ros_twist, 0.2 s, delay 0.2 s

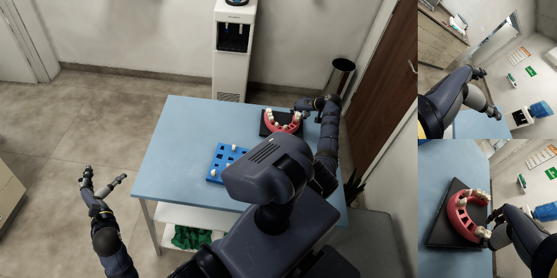R 445 -733 941, 20 -22 -95, 93 36 11, 22, tips 16 21 124, 16 72 125, 7 44 66, -10 42 58, -22 41 53. L 511 217 1228, 58 -81 -5, -81 -58 5, 96, tips 15 12 123, 21 -106 124, 4 -106 125, -13 -107 122, -28 -104 102. Base. Camera -101 321 1997, 50 -43 -75, -64 -77 1

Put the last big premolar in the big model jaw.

right_twist: {linear: {x: -0.009, y: 0.203, z: 0.032}, angular: {x: 0.07, y: 0.03, z: 0.10}}
right_gripper: {position: 0.026}
right_thumb: {thumb_x: 0.000, thumb_y: 0.000, thumb_z: 0.000}
right_index: {index_x: 0.000, index_y: 0.000, index_z: 0.000}
right_middle: {middle_x: -0.003, middle_y: -0.001, middle_z: 0.009}
right_ring: {ring_x: 0.000, ring_y: -0.004, ring_z: 0.011}
right_little: {little_x: -0.001, little_y: 0.000, little_z: 0.008}
left_twist: {linear: {x: 0.000, y: 0.000, z: 0.000}, angular: {x: 0.00, y: 0.00, z: 0.00}}
left_gripper: {position: 0.096}
left_thumb: {thumb_x: 0.000, thumb_y: 0.000, thumb_z: 0.000}
left_index: {index_x: 0.000, index_y: 0.000, index_z: 0.000}
left_middle: {middle_x: 0.000, middle_y: 0.000, middle_z: 0.000}
left_ring: {ring_x: 0.000, ring_y: 0.000, ring_z: 0.000}
left_little: {little_x: 0.000, little_y: 0.000, little_z: 0.000}
cmd_vel: {linear: {x: 0.000, y: 0.000}, angular: {z: 0.00}}
